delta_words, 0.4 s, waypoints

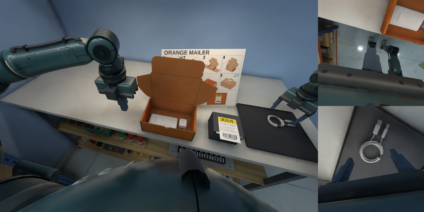R 596 439 350, 12 99 5, 42 0 -91, 89. L -125 317 285, 0 100 0, 98 0 -22, 0. Base. Camera 507, 0 74 67, 100 0 0

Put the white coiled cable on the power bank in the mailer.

R left 3 down 45 near 3 tipaway 0 close 4 L right 0 open 1 B500500500
